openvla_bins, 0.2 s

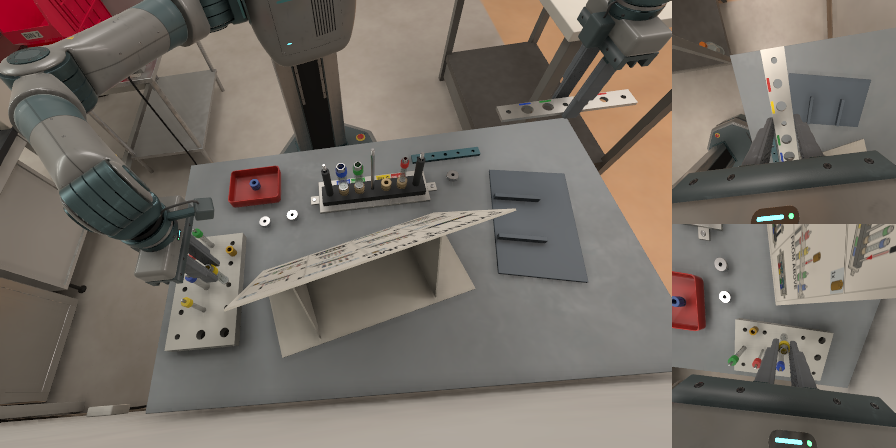R -242 88 593, 10 46 88, 7 88 -47, 19. L 435 -229 580, 11 45 89, 7 88 -46, 36. Camera 659, -10 -46 -88

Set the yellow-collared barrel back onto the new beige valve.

144 104 110 128 128 128 0 128 128 128 128 128 128 0
